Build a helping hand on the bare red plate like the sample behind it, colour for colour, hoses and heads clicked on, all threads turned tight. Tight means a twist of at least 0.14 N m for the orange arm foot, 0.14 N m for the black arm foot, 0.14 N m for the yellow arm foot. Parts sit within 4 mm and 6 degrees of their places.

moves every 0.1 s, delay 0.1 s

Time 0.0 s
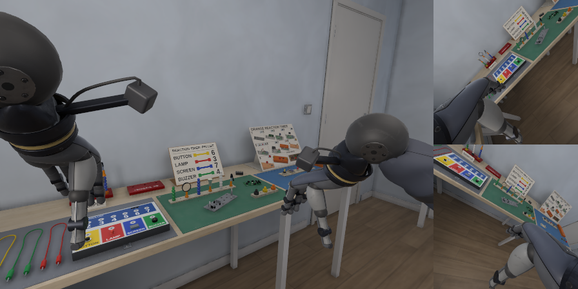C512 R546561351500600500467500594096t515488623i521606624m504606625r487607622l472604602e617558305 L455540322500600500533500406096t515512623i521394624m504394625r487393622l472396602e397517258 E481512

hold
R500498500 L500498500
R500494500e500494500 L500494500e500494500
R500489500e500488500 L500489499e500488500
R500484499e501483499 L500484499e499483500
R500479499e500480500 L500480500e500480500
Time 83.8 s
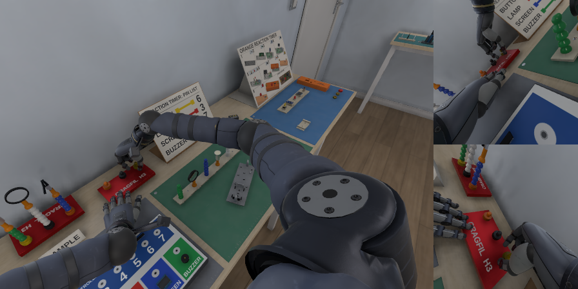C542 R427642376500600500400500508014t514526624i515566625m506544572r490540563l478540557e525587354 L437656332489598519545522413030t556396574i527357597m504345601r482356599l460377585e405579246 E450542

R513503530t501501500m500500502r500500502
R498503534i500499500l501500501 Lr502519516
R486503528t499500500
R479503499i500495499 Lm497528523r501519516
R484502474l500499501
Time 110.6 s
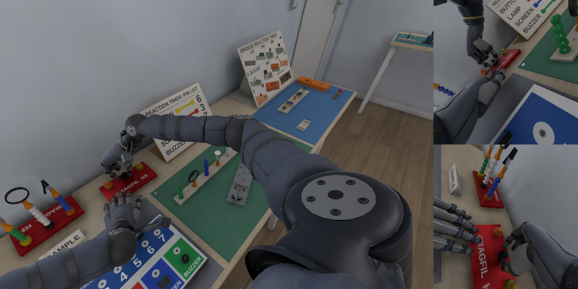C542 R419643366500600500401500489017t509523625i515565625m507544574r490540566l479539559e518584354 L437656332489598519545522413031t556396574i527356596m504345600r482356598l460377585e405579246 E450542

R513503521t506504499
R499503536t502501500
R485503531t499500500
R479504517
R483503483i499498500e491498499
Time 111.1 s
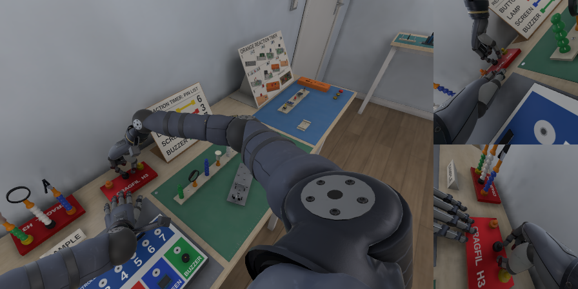C542 R420643375500600500401500489013t516528624i515567625m507544574r490540566l479539559e518584354 L437656332490598518544521413031t556396574i527356596m504345599r482355597l460377585e405579246 E450542

R496503468t499500500e510498503
R506503479e515499504 Li500501501
R510504494t510506500i501493499
R506504503t507507500i502485498
R501505507t505505500i503480498
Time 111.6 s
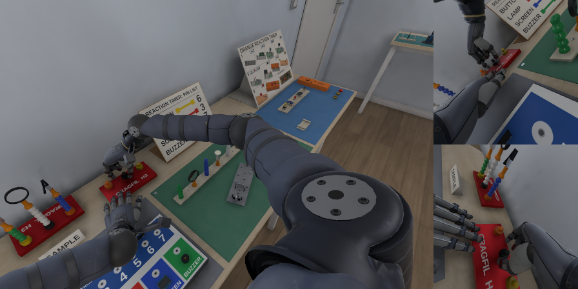C542 R421643368499600501400499490022t514526624i513581627m507544574r490540566l479539559e520583355 L437656331489598519545522413031t556396574i527357597m504345600r482355597l460377585e405579246 E450542

Ri504478497
R501505503i503478496
Rt498504499i504477495
Rt497504499i504476494
Rt495505499i504475494
Ri505473493 Li499500500
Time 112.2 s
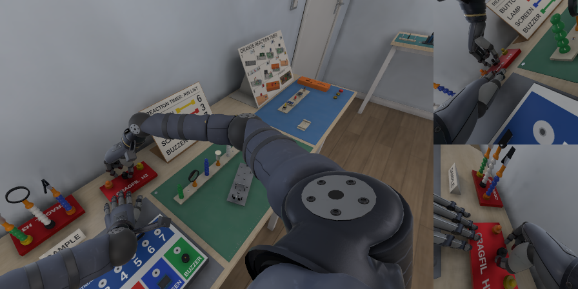C542 R420643370499600501400499490019t520526625i514575626m507544574r490540566l479539559e519583355 L437656332489598519545522413031t556396574i527357597m504345600r482355597l460377585e405579246 E450542

Rt494506498i505472492
R504506500t493506498i505471491 Li500499500
R504506502500501500500t496506498i501494498
Rt499514496i501490497m500500498r500501498l500500499
R503506503500504499500t501523493i503481493m500500497r500500497l500500497 Li500501501
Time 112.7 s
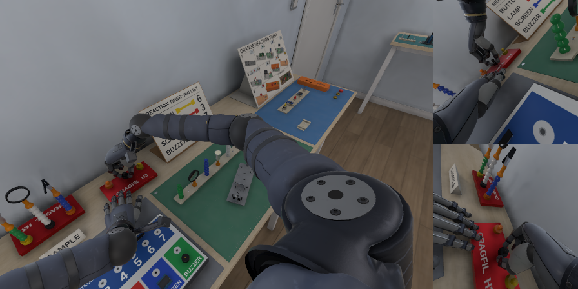C542 R421643370499600501400499491010t517529624i516563624m507544574r490540566l479539559e520583355 L437656332489598519545522413031t556396574i527356597m504345600r482355597l460377585e405579246 E450542

R502506503499516499500t502525491i504475490m500500497l501500497
R501506503499527499500t502523492m500500497r500500497
R501506504500533499500i504474489m500500497r500500497l501501498 Li500500499
R501506505500536499500t505523491i503476490m500500497l500500498 Li500499498
R502506505500537499500t508523491m500500497r500500497l500500498 Li499499499
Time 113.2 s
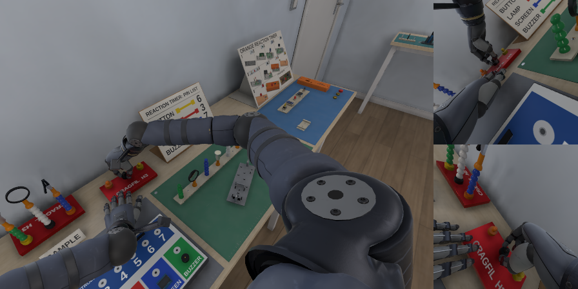C542 R421643370499600500405500532007t511532623i517562624m507544569r490540561l479540555e523582356 L437656332489598519545521413031t556396574i527357597m504345600r482355597l460377585e405579247 E450542

R503506507500537499500t511523491m500500497l500500498
R503506507500538499500 Li500501501
R504506506500537499500t514524491i504477491m500500497r500501498l500501498e483506494 Li500501501
R504506504501524499500e488503496
R504506504501510498500t517524491m500501498
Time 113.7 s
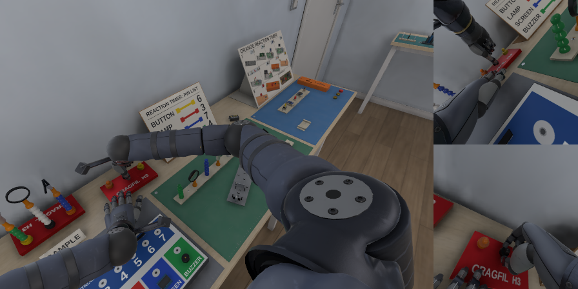C542 R421643370499600500444499583007t507532623i515562624m507544564r490541558l479540552e516587353 L437656332490598519544522413031t556396574i527356596m505345600r483355597l460377585e406579247 E450542

Rt519524491r499501499l500501499 Lr500512512
Lm497531524
Rt520525490l500501499 Li501501501
Rt521525490r500501499
Lr500512511
hold
Rt514520493i502482493r500501500 Lm497530524
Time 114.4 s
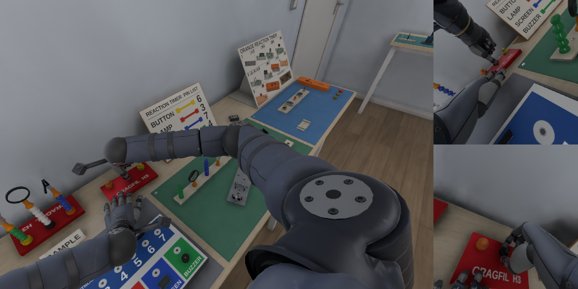C542 R421643370499600501445499584007t509531623i517562624m507545563r490542556l478542551e516587352 L437656332489598519545522413030t556396574i527357597m505345600r482355598l460377585e405579246 E450542

Rt501507498i500493498
R504506505499501499500t490494501i500501500r500499500
R505506505499499499500t488491502i500503501r500499500
R505506505500497499500t489493501 Li499500500
R503506505500481498500t490498500i500501500 Lm496530524
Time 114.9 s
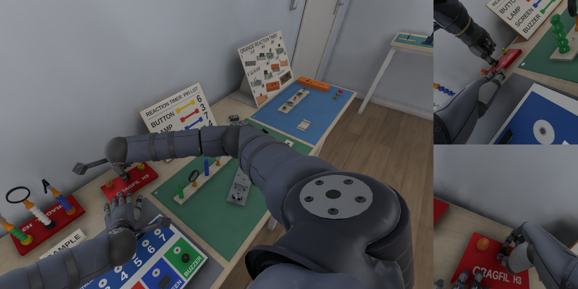C542 R421643370499600500444499583009t517531623i516564624m507545563r490542556l478542551e516587353 L437656332489598519544522413030t556396574i527357597m505345600r482355598l460377585e405579247 E450542

R502506504499464498500
R501505503499459499500t493501500e518488508 Lr500511511
R500504502499461500500t503500501i499502501m499498509r500499507l501498506e511484508
R498504500499463500500t507506499i501495499m499498510r500499509l501497508 L498521493r502511511
R497504500500464500500t507513497i501489497m500499505r500500504l501499504 Lm499531524
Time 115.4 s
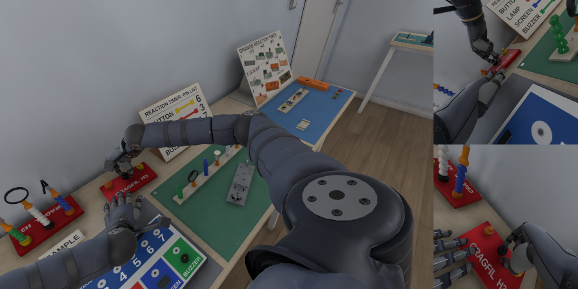C542 R422643370500600500406500533011t510530624i515567625m506543568r490541560l479540554e522581356 L437656332489598519545522413031t556396574i526357597m503345600r481355597l460377585e405579246 E450542

R497505500500465500500t503497501i500499501m500501503r500500503l500500503 Li501500500
R498504501499473500500t502495501m500500502r500500502l500500502
R498504501499486500500t501495501m500500502r500499503l500500502
Rm500500502l500500501
Rt500499500 Lr502511510
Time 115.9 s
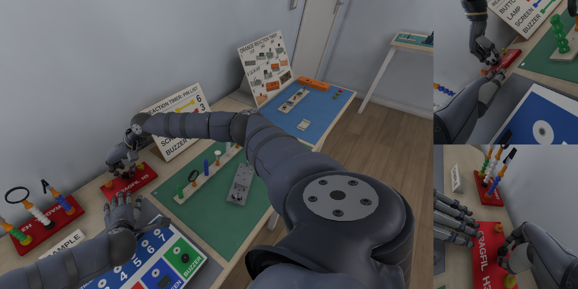C542 R421643370499600501401499489012t515527625i515566626m506543573r490540566l479539559e520581356 L437656332489598519545522413031t556396574i527357597m504345600r482355598l460377585e405579246 E450542

Ri500501500 Li500500501
R499505501
Rt500501500
R499505501499501499500t499505500i500494500 Li499502502r501511511
R499506501t500505500 Li499503503
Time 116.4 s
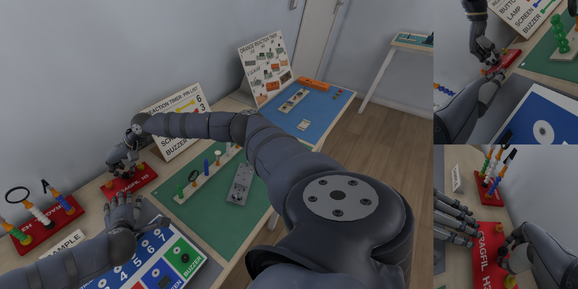C542 R422643370499600500401499489013t515527624i515566626m506543574r490540566l479539559e520581356 L437656332489598519545522413031t556396574i527357597m505345600r483355597l460377585e405579246 E450542

R499506502500502499500t500505500i501493500 Li499502502
R499507502t501507498i501492497 Li499500499
R499507502500508499500t502518494i503483493m500500497r500500498l500500498 Li499499498r501511510
R499507502499519499500t503527489i505474488r500500497l501500497 Li499498498m497530524
R499507502499526499500t504529488i505473488m500500497r500500497 Li499499499
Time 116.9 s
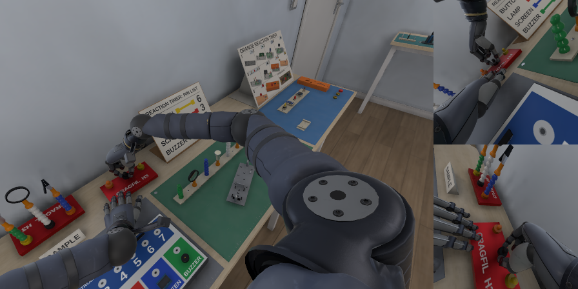C542 R421643370499600500400499500008t514530624i515563625m506543573r490540565l478539558e521581356 L437656332489598519544522413030t556396574i527357597m504345600r482355598l460377585e405579246 E450542

R499506503500529499500t506528489m500500497r500500497l501501497 Li499499499
R500506504500529499500i505474489m500500497r500500497 Lr501511511
R500506504500529499500m500500497r500500497l500500498
R501506504500530499500t512527490m500500497r500500497l500500498
R502506504500530499500t516528490i504476490m500500497l500500498
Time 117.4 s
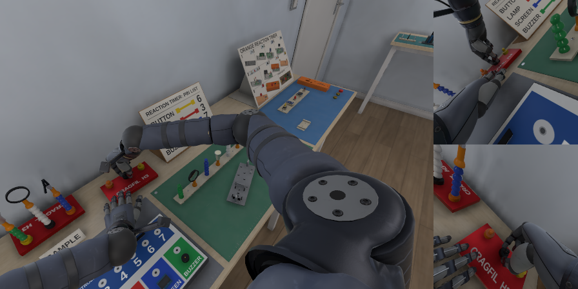C542 R421643370500600500413500550006t505531623i516560625m507544568r490540560l479540554e522581356 L437656332490598519544521413031t556396574i526356596m505345600r483355597l460377585e405579246 E450542

R502506505500524499500t519528490m500500497r500501497l500501498e492504497 Li500500501
R503506505500513499500t522528490m500500497l500501498
Rt524529489i504478491
Rt523529489m500501498r499501499l500501499 Li500502502
Li500503502
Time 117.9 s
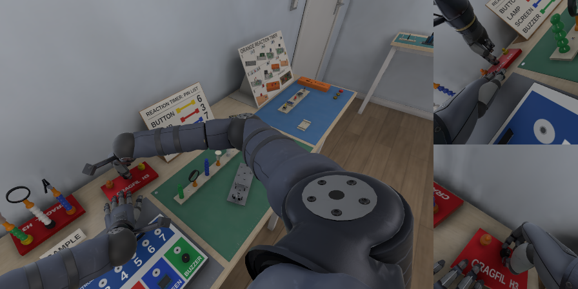C542 R421643370499600500429499570005t505531623i518560625m507544564r490541557l478541551e519583355 L437656332490598519544522413031t556396574i527356596m505345600r483355597l460377585e405579246 E450542

Rt522529488i502477490m500501499r500502499 Li500502502
Li500501500
hold
Rt505519492i504479491 Li499500499r500511511
Rt492504499i504479490r499501500 Li499499500
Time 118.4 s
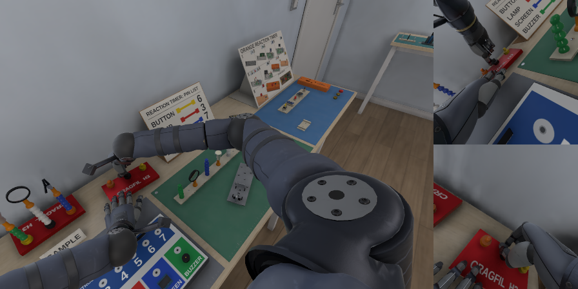C542 R421643370499600500429499570000t528555614i517554623m507545563r490543556l478542551e519583355 L438656331490598519544522413030t556396574i527357597m505345600r482355597l460377585e405579246 E450542

Rt492501501i504480491 Li500498499m496531524
R504505503500500498500t493496503i503486494m500500502r500500502l500499501 Li500499500
R504505503500499498500t491484507i500499500m500500504r500498504l501498503 Li500501501
R505505503500499499500t489475508i498510502m500498508r500499506l500499505
R504506503500497499500t489475507i498512502m499499509r500498507l501498507
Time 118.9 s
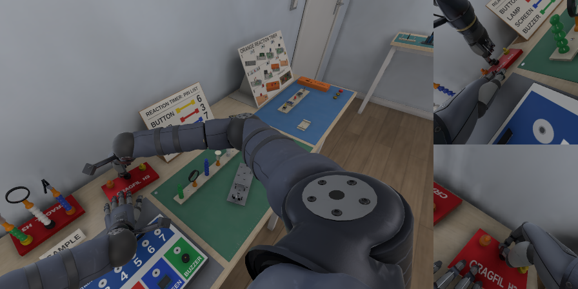C542 R421643370499600500428499569000t525549618i517556624m507545566r490542559l479540553e519583355 L437656332490598519544522413031t556396574i527356596m505345600r482355598l460377585e405579246 E450542

R504506504500485498500t489476506i498512501
R504506504499471498500t487474506i498509500m500500502r500499503
R505506505499466499500t485472506i499503500m500500502r500500502l500500501
R504504506500466500500t485479502i500498500m500500501r500500501e506487505 Li500502502
R501504504500467500500t489488500 Lm496530524
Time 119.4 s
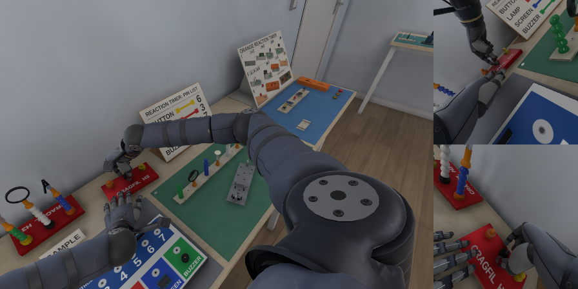C542 R421643370500600500406500533019t515524625i514571626m506543574r490540566l479539559e522580356 L437656332489598519544522413031t556396574i526356596m504345600r482355598l460377585e405579246 E450542

R499505502500467500500t501511499i502492499
R498505500499471500500t506527495i503482495m500500497r500500498l500501498
R498504498499483500500t509541488i506467488r500500497l501500497 Lr502511510
R498505496t508541481i508457480m500500497r500500497l501500497
Rt506536484i507460483m500500497r500500497l501501497 Li500502502m497530523
